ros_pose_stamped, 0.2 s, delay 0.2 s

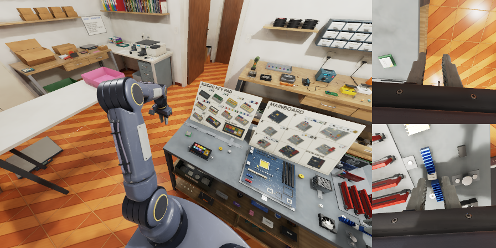R 457 -563 56, 0 0 -100, -98 20 0, 24. L 461 447 136, 0 0 -100, 1 100 0, 25. Base. Camera 43 40 694, 60 35 -72, 50 -86 0
right_pose: {position: {x: 0.4567, y: -0.5631, z: 0.0557}, orientation: {x: -0.631, y: 0.775, z: -0.001, w: 0.001}}
right_gripper: {position: 0.0237}
left_pose: {position: {x: 0.4611, y: 0.4469, z: 0.1364}, orientation: {x: 0.006, y: 1.000, z: 0.001, w: 0.001}}
left_gripper: {position: 0.0247}
base: {forward: 0.0000, left: 0.0000, turn_left: 0.000}

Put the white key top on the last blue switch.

right_pose: {position: {x: 0.4575, y: -0.5609, z: 0.0555}, orientation: {x: -0.632, y: 0.775, z: -0.001, w: 0.001}}
left_pose: {position: {x: 0.4612, y: 0.4468, z: 0.1364}, orientation: {x: 0.006, y: 1.000, z: 0.000, w: 0.001}}
base: {forward: 0.0001, left: 0.0000, turn_left: 0.000}
